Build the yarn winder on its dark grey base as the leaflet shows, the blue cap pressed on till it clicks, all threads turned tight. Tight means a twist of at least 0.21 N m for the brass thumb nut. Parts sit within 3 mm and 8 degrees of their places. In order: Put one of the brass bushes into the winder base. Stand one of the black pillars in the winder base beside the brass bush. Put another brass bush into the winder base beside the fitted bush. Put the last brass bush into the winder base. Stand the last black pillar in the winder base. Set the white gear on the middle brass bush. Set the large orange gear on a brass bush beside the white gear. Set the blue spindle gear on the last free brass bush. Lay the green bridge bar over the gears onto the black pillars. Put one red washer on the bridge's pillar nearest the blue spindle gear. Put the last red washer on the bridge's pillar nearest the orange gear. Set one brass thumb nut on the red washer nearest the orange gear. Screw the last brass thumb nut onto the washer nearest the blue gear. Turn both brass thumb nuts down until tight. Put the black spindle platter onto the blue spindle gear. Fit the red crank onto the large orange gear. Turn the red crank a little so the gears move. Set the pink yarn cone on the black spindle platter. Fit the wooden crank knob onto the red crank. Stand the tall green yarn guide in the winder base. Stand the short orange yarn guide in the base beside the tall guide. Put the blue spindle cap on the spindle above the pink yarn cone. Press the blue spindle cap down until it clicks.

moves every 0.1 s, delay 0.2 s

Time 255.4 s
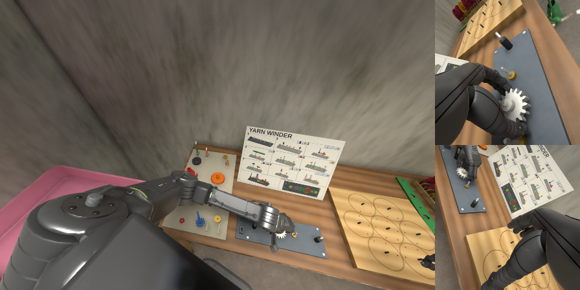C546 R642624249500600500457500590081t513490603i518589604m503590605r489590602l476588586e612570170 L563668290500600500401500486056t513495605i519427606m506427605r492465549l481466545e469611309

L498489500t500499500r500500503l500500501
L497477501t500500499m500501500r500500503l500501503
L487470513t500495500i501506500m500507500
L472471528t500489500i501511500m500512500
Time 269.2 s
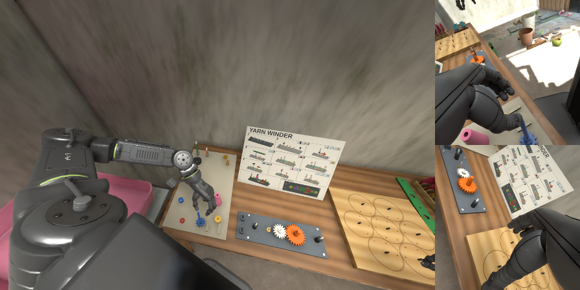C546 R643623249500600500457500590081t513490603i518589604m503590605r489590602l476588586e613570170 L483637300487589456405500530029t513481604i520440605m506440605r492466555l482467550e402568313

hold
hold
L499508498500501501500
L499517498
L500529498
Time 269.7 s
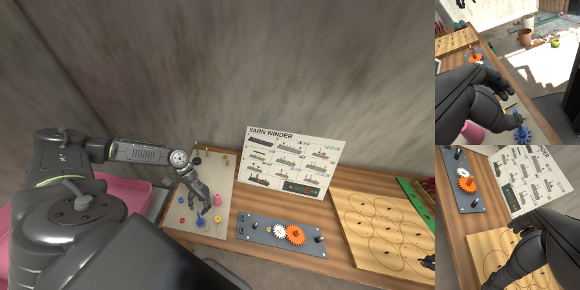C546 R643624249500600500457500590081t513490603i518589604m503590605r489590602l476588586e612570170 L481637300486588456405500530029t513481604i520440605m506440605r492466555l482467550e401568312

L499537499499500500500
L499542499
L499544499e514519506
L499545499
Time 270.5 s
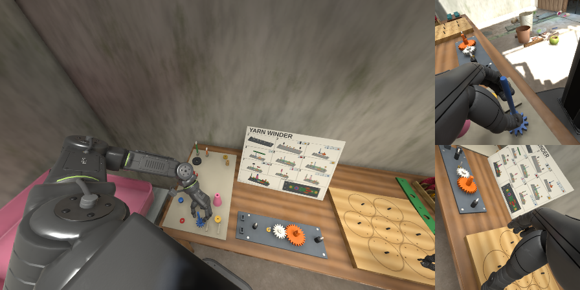C546 R643624249500600500457500590081t513490603i518589604m503590605r489590602l476588586e612570170 L481660300485588454405500531029t513481604i520440605m506440605r492466555l482467550e409580315

hold
hold
Lt500498500i500502500m500503500
Lt500496500i500504500m500505500
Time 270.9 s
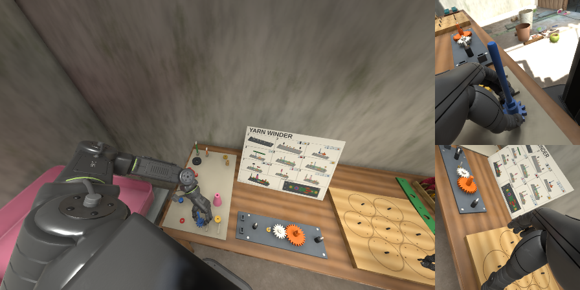C546 R643624249500600500457500590081t513490603i518589604m503590605r489590602l476588586e612570170 L481667300485588454405500531029t513481604i520440605m506440605r492466555l482467550e411583315

Lt500496500i500504500m500505500
Lt500496500i500504500m500505500
Lt500497500i500504500m500505500
Lt500497500i500504500m500505500
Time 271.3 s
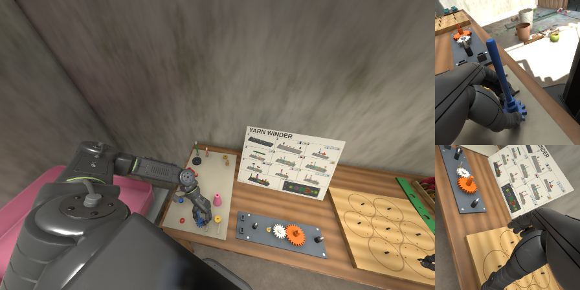C546 R643624249500600500457500590081t513490603i518589604m503590605r489590602l476588586e612570170 L481667300485588455405500531021t513477604i520443605m506445605r492466555l482467550e411583315

Lt500497500i500504500m500505500
Lt500501500i500504500m500500499
Li500504500
Li500505500
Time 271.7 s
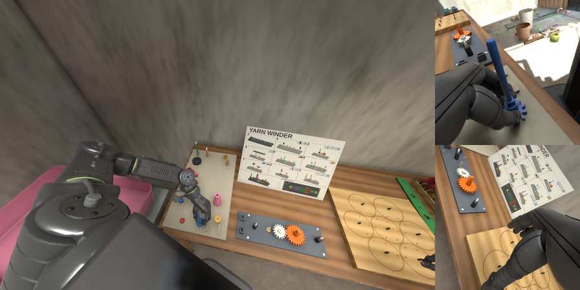C546 R643624249500600500457500590081t513490603i518589604m503590605r489590602l476588586e612570170 L481667300485588455405500531015t513476605i520448605m506449606r492466555l482467550e411583315

Li500505500
Lt500498500i500501500
Lt500493499i499501499m500502500l500500499
Lt501492498r500500498l500500498
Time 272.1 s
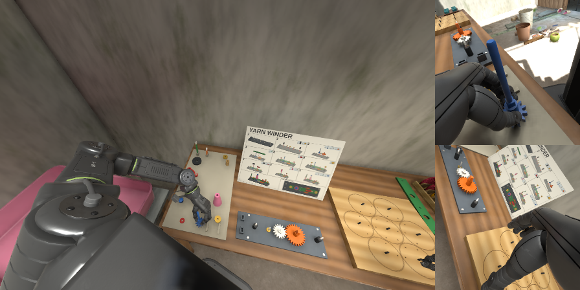C546 R643624249500600500457500590081t513490603i518589604m503590605r489590602l476588586e612570170 L481667300485588455405500531015t513478605i520452606m506448605r492466555l482467550e411583315

Li499502499l501500498
Lt501493499i499505499m499503499r500500498l501500498
Lt501493498i499506498m499505498r500500498l501500498
Lt501491498i499506498r500500498
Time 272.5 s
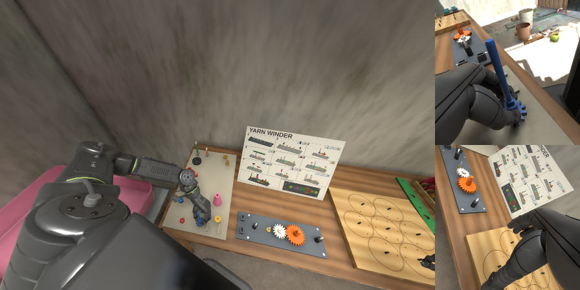C546 R643624249500600500457500590081t513490603i518589604m503590605r489590602l476588586e612570170 L481667300485588455405500531013t513475604i520451605m506448605r492466553l482467548e411583315

Lr500500498l500500498
Lt501490497r500500498
Lr500500498l500500498
L500498500r500500498
L500487500t501490497i499505498r500499498l500499498
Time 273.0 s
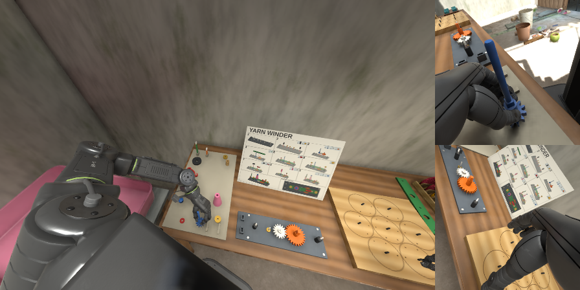C546 R643624249500600500457500590081t513490603i518589604m503590605r489590602l476588586e612570170 L481667300485588455405500531012t513475604i520452605m505449605r492466550l482467546e411583315

L504474499m500505498
L521465497t500490497r500499499
L540463495t500489497i499505498r500499499l500499499
L557467493500499500500t500488497i499506498m500506498e530504520
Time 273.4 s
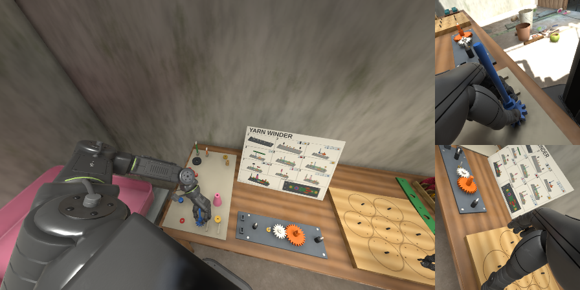C546 R643624249500600500457500590081t513490603i518589604m503590605r489590602l476588586e612570170 L482663300485588455405500531011t513474604i520453605m505449605r492465548l482466544e410580315

L566472493
L571477492r499499499
L572480492t501488496
L573484491
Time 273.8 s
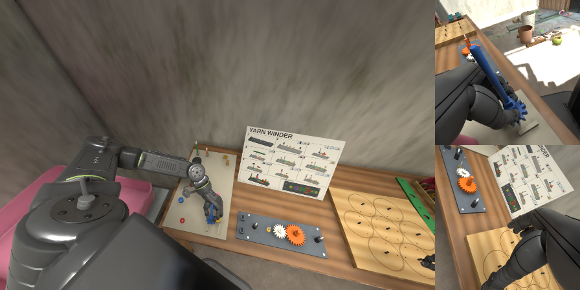C546 R643624249500600500457500590081t513490603i518589604m503590605r489590602l476588586e613570170 L499653298485588455405499530011t512474604i520453605m505449605r492465547l482465543e420582322

L573489491e564512517
L574495491500499499500
L574501491
L574506491
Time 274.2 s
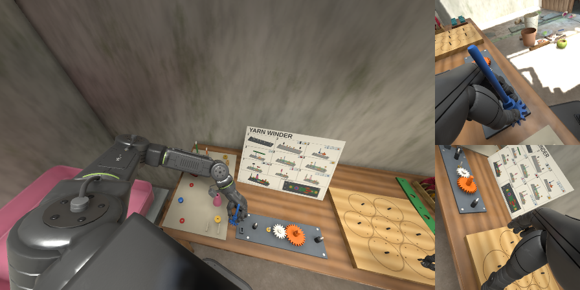C546 R642623249500600500457500590081t513490603i518589604m503590605r489590602l476588586e612570170 L522648296485588454405499530011t512474604i520453605m505449605r491464547l482465543e439587327

L571510491
L558517493501499500500m500507497
L541522495
L523519497
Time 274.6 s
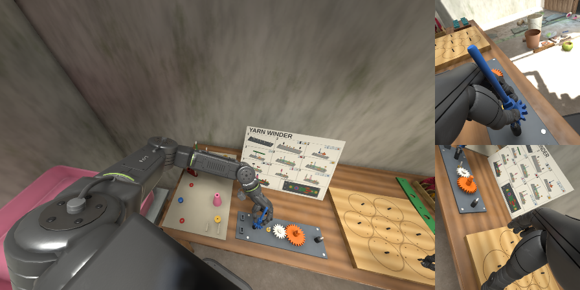C546 R642624249500600500457500590081t513490603i518589604m503590605r489590602l476588586e612570170 L545650293485588454405499530011t512474604i520453605m505449605r491464547l482465543e461592326

L510512499501499499500
hold
hold
hold
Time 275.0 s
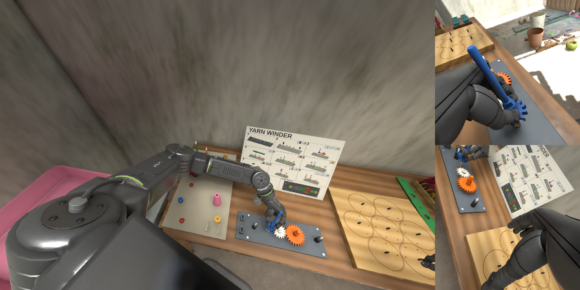C546 R642624249500600500457500590081t513490603i518589604m503590605r489590602l476588586e612570170 L553655292485588455404499529011t512474604i520453605m505449605r491464547l482465543e467595324

hold
hold
L498499499
L498500499502499498500
L497501499505498496500
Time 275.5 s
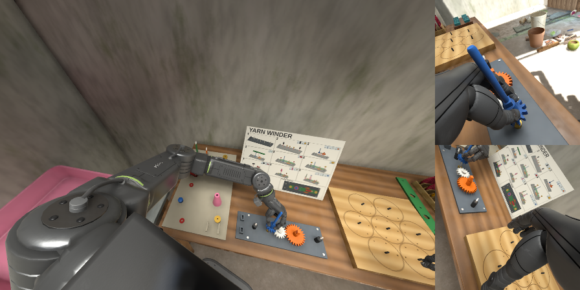C546 R642624249500600500457500590081t513490603i518589604m503590605r489590602l476588586e612570170 L553656292486588455404499529011t512474604i520453605m505449605r491464547l482465543e467595323

L496502498508498495500t502488497m499508496e493495504
L496503498510497494500e492493505
L496503498508498495500
hold
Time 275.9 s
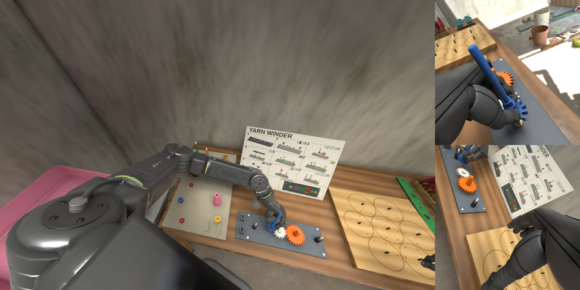C546 R642624249500600500457500590081t513490603i518589604m503590605r489590602l476588586e612570170 L553657292490591461404501527010t513474604i520453605m505450605r491464547l482465543e465594324

hold
L499499499501500499500
hold
hold
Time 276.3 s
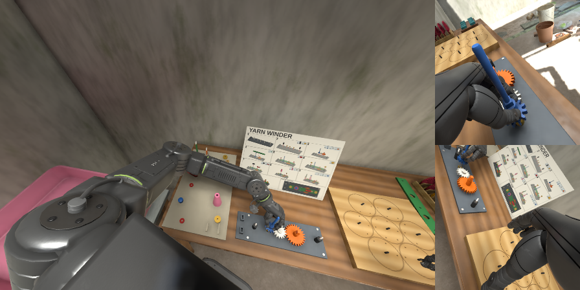C546 R642624249500600500457500590081t513490603i518589604m503590605r489590602l476588586e612570170 L552657292494593465403503526010t513474604i520453605m505450604r491464547l482465543e464593325

hold
L499500500500501501500
L499501500499504503500
L500503500498505504500t500488496
L500504500
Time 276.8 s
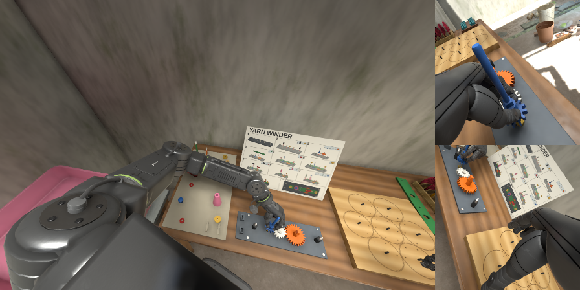C546 R642624249500600500457500590081t513490603i518589604m503590605r489590602l476588586e612570170 L552657292493593465404503526010t513474604i520453605m505450604r491464547l482465543e464593325

L500506500
L499506500
L499507499
L499507499
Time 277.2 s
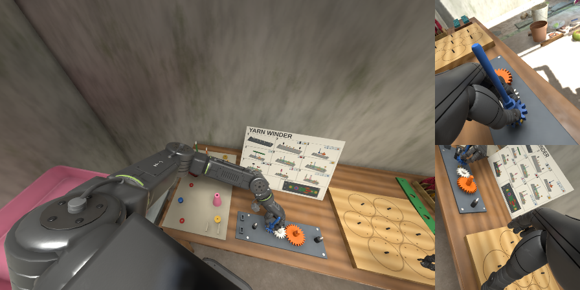C546 R642624249500600500457500590081t513490603i518589604m503590605r489590602l476588586e612570170 L552659292489592464405500530010t513474604i520453605m505450604r491464547l482465543e466594324

L499507499
L498507500
L498507500
L498507500t499488496m500507497
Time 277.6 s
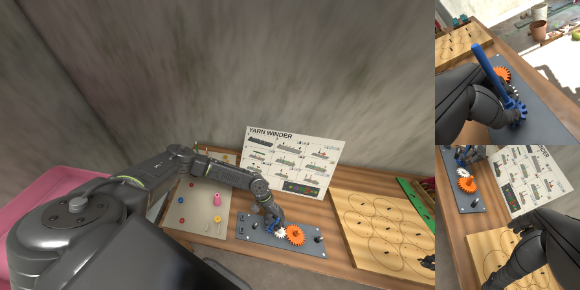C546 R642624249500600500457500590081t513490603i518589604m503590605r489590602l476588586e612570170 L553661292489592464405500530010t513474604i520453605m505450604r491464547l482465543e467596323

L499508500
L499508500
L499506500
hold
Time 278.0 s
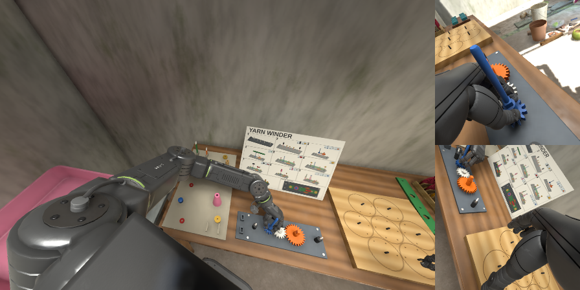C546 R642624249500600500457500590081t513490603i518589604m503590605r489590602l476588586e612570170 L552664292489592464405500530010t512474604i520453605m505450605r491464547l482465543e467597322

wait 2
Lt500494498i499502499m500503498
Lt500500501i500501500m500501500
Lt500501500i500499500m500499500
L498501500t500501500i500498500m500498500
Lt500502499i500498500m500497500
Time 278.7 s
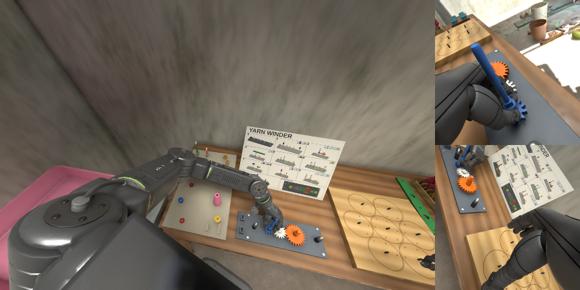C546 R642624249500600500457500590081t513490603i518589604m503590605r489590602l476588586e612570170 L553665292489592464405500530013t513476605i520452605m505449605r491464547l482465543e467598322

Lt500503500i500497500m500497500
Lt500505500i500490500m500493501r500501503l500500502
L499500499t500502500i500491500m500493501l500501503
Lt500501500i500494500m500493501r500501506l501502505
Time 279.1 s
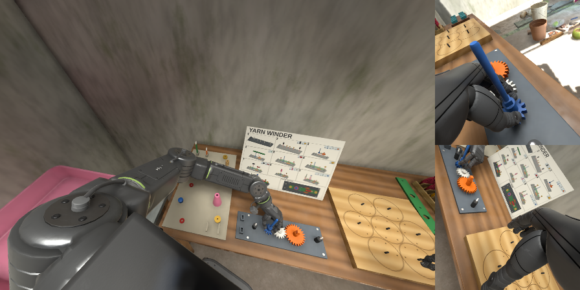C546 R642624249500600500457500590081t513490603i518589604m503590605r489590602l476588586e612570170 L552665292489592464405500530020t512479604i520448605m505446604r491464547l482465543e467598322

Lm501497501r500501504
L499493499r500500503l500500503
L499481499r500500502l500500501
L499463500l500500501e497480514
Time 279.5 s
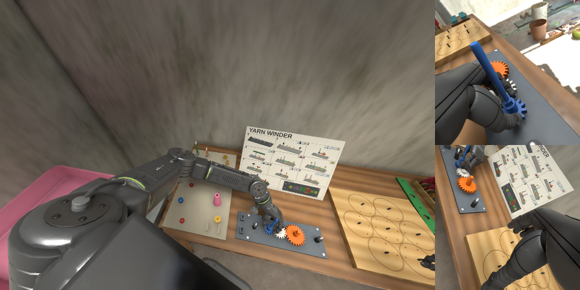C546 R642624249500600500457500590081t513490603i518589604m503590605r489590602l476588586e612570170 L552665292489592464405500530027t512480604i520442605m506440605r491466553l482467548e467598322

L499446500m500501500l501500501e495471519
L499435500r500500501e495465521
L499429499e495464519
L491433503500501500500l500500501e488465518
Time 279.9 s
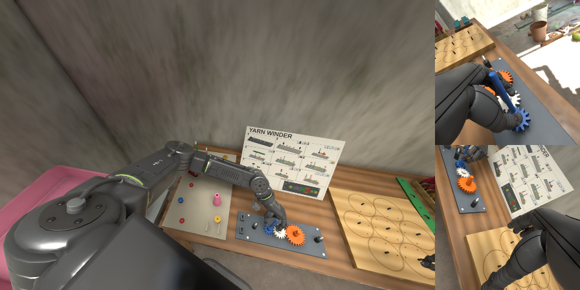C546 R642624249500600500457500590081t513490603i518589604m503590605r489590602l476588586e612570170 L553651292489593464405500530026t512480604i520442605m506441606r491466554l482467549e465590327

L476444512502500499500r500501501
L460460520504500499500
L447475528506500498500
L439486532507500498500
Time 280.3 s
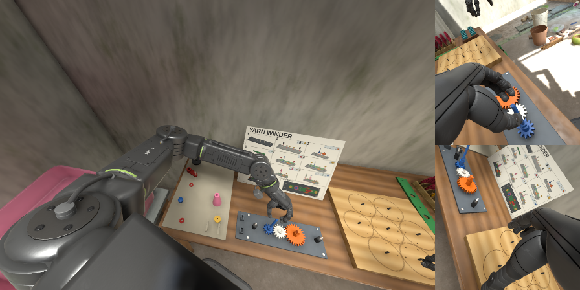C546 R642623249499600500457500590081t513490603i518589604m503590605r489590602l476588586e612570170 L547633295490593466405500530026t512480604i520442605m506441606r491466556l482467550e458579332

L436493534508500498500
L435496535508499498500e433483491
L434498535508499498500e435482486
L434499535508499498500e436480482
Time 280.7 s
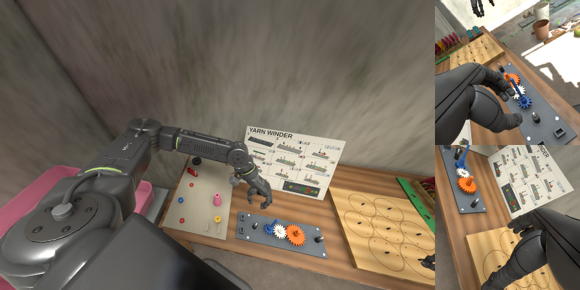C546 R642623249500600500457500590081t513490603i518589604m503590605r489590602l476588586e612570170 L530629305492596474404500529026t512480604i520442605m506441606r491466556l482467550e438574332

L434499535508500498500e438483477
L434500536508500498500e442483474
L434501536508500498500
L434501536508499498500
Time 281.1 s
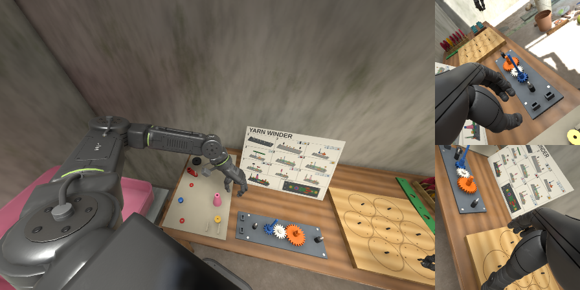C546 R642624249500600500457500590081t513490603i518589604m503590605r489590602l476588586e612570170 L510629317495598482404501529026t512480604i520442605m506441606r491466556l482467550e419569325

L434502535509499498500
L434502535509499499500
L435503535509500499500
L439503532508500499500
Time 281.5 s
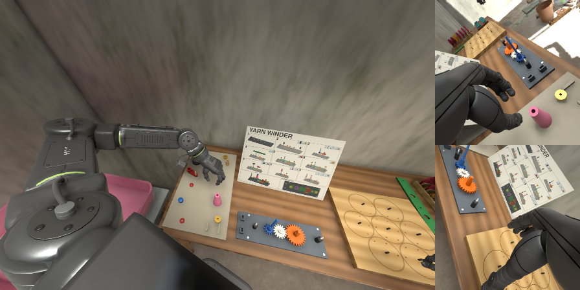C546 R643623249500600500457500590081t513490603i518589604m503590605r489590602l476588586e612570170 L490629328498600491404501528026t512480604i520442605m506441606r491466556l482467550e403564315

L447503528507500499500
L461502521505499499500
L476501512
hold
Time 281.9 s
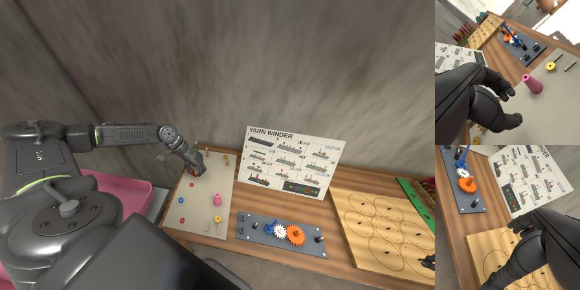C546 R643623249500600500457500590081t513490603i518589604m503590605r489590602l476588586e613570170 L473630338500600499404500527026t512480604i520442605m506441606r491466556l482467550e396559307

hold
L499500500
hold
hold
hold
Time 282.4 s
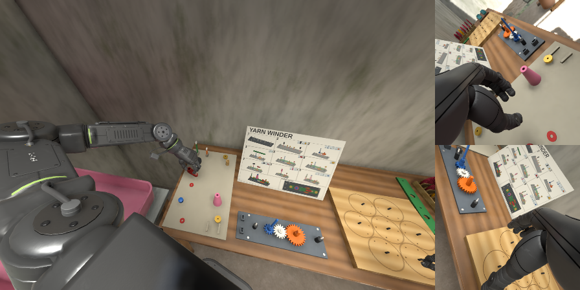C546 R643623249500600500457500590081t513490603i518589604m503590605r489590602l476588586e613570170 L470630339500600500404500527026t512480604i520442605m506441606r491466556l482467550e395559306

Ri501500500r500493501l500499501
Rm501500500r500468497l501483506
Ri502500500m502500500r501447476l505456499
Rr502455458l506448476
Rr501477461l504465460
Rl501489469
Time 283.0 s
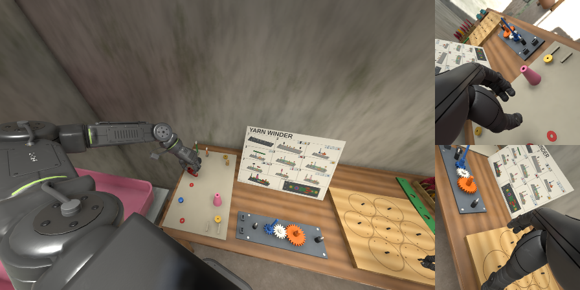C546 R643623249500600500457500590081t513490603i519589604m505590605r491545590l480555590e613570170 L470630339499600500404500527026t512480604i520442605m506441606r491466556l482467550e395559306

Rr500500491l500501486
Rr500500496l500500496
Rr500501497l501500497 B500499501
B500494504
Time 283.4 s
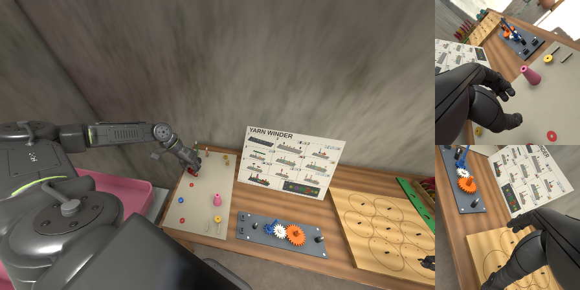C546 R643623249500600500457500590081t513489603i520589604m505590605r491533557l482533553e613570170 L470630339500600500404500527026t512480604i520442605m506441606r491466556l482467550e395559306

B500487508
B499480513
B499474517
B499467521
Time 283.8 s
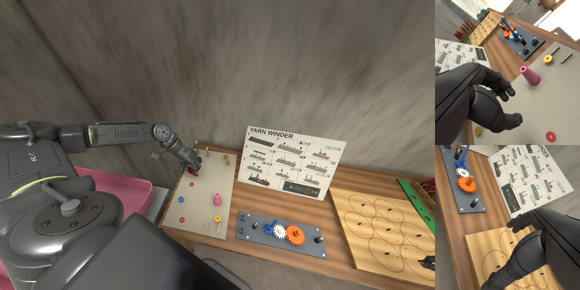C546 R643623249500600499457501590081t513489603i520589604m505590605r491534555l482533550e615570169 L471631339500600499404500527026t512480604i520442605m506441606r491466556l482467550e397559305

B499461525
B499455530
B500450533
B500445536
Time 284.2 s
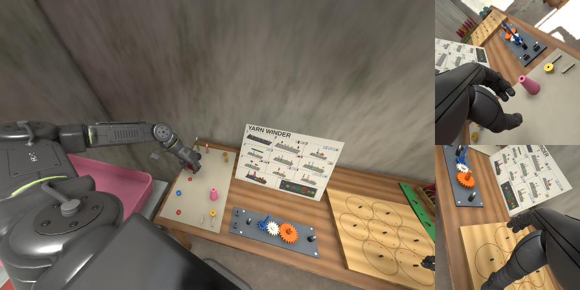C546 R643623249500600500457500590081t513489603i520589604m505590605r491534555l482533550e616570170 L471630339500600500404500527026t512480604i520442605m506441606r491466556l482467550e396559304

B500440539
B500436541
B500433543
B500431545
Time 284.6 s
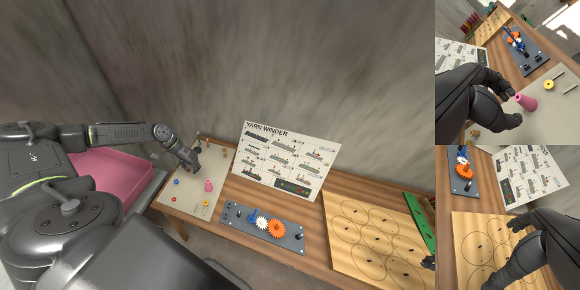C546 R643623249500600499457500590081t513489603i520589604m505590605r491534555l482533550e617569170 L471630339500600500404500527026t512480604i520442605m506441606r491466556l482467550e397559303

B500429547
B500427548
B500426548
B501426548
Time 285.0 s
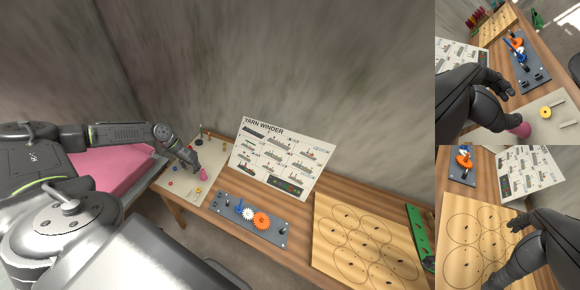C546 R643623249500600500457500590081t513489603i520589604m505590605r491534555l482533550e617569171 L471630340500600500404500527026t512480604i520442605m506441606r491466556l482467550e397559303

B501427547
B500429547
B500431546
B500433544
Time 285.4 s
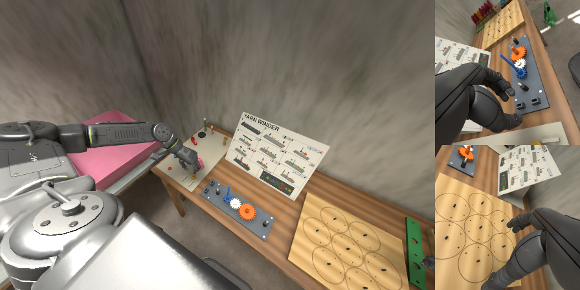C546 R643623249500600500457500590081t513489603i520589604m505590605r491534555l482533550e616569171 L470630340499600500404500527026t512480604i520442605m506441606r491466556l482467550e396559303

B500436541
B499440539
B500444537
B500449534
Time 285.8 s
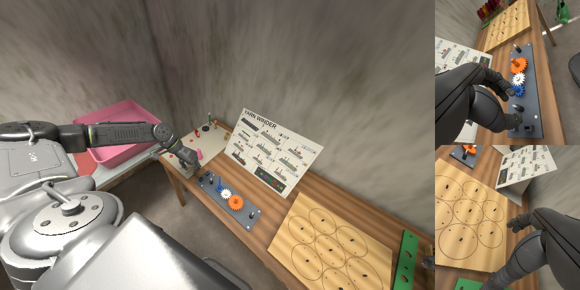C546 R643623249500600500457500590081t513489603i520589604m505590605r491534555l482533550e616569171 L470630340499600500404500527026t512480604i520442605m506441606r491466556l482467550e396559304

B500454530
B499460526
B499466522
B499473517
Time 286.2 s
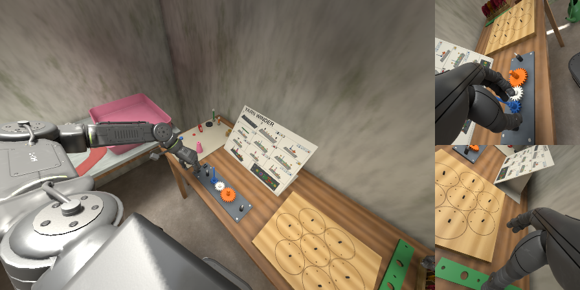C546 R642623249500600500457500590081t513489603i520589604m505590605r491534555l482533550e614569171 L470630340499600500404499527026t512480604i520442605m506441606r491466556l482467550e395559305

B499480513
B500486509
hold
hold
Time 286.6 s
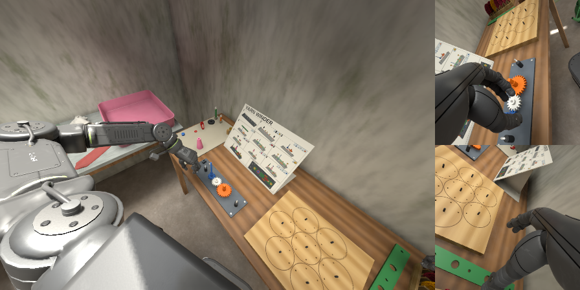C546 R642624249499600500457500590081t513489603i520589604m505590605r491534555l482533550e612570171 L470630340499600500404499527026t512480604i520442605m506441606r491466556l482467550e394559306

hold
hold
hold
hold
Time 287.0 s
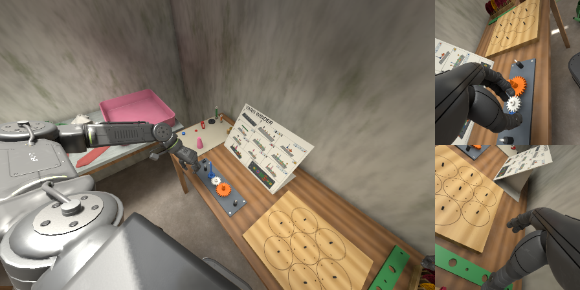C546 R643623249500600500457500590081t513489603i520589604m505590605r491534555l482533550e613570170 L470630339500600500404500527026t512480604i520442605m506441606r491466556l482467550e395559306

hold
hold
hold
R501510505500498500500t500501500i500497501m500499500
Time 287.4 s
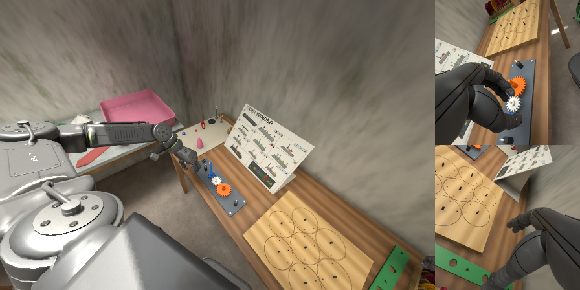C546 R643623249500600500457500590081t513489603i520589604m505590605r491534555l482533550e612570170 L470630340499600500404500527026t512480604i520442605m506441606r491466556l482467550e395559307

R504521509500496500500t500506501i500491501m500493500e511492517
R508532512500495500500t500511501i500486501m500488500e511507524
R510537514501494499500t500514501i500488500m500488500e505529526
R509540515501493499500t500506500i500497500m500490500e500543528
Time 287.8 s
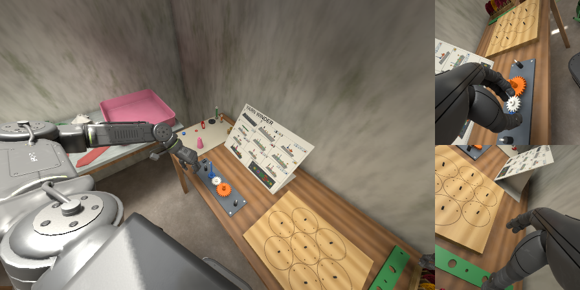C546 R643627251499600499455500589078t513493604i520582606m505585605r491534555l482533550e615568174 L470630340500600500404500527026t512480604i520442605m506441606r491466556l482467550e395559307

R507542515501493499500t500505500i500497500m500495500e498545530
R505541512500494499500t500504500m500498500
R503540508t500514500i500492500m500495500r500500498l500500498
R502538504t500501500i500501500m500499500r501500500l500500499
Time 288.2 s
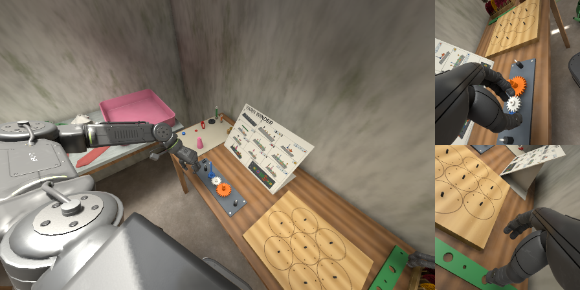C546 R646640255499600500449499586058t513504604i520574606m505574605r491534555l482533550e615581182 L470630339499600500404500527026t512480604i520442605m506441606r491466556l482467550e395559306

R502537500t500498500i500501500r500500501
R502536498r500500501l500500501
R501535496
R501533497
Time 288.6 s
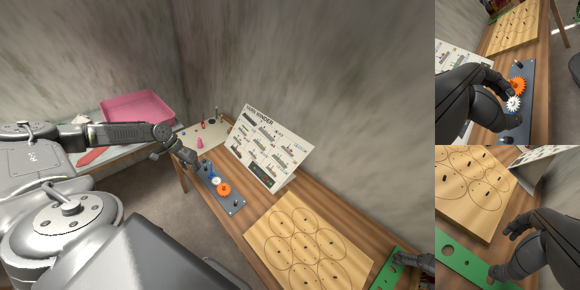C546 R647652257500600500447500585053t513507605i520573606m505573605r492534555l482533549e613589188 L470630339500600500404500527026t512480604i520442605m506441606r491466556l482467550e395559306

R501531497
R501529497
R500526497
R500519498
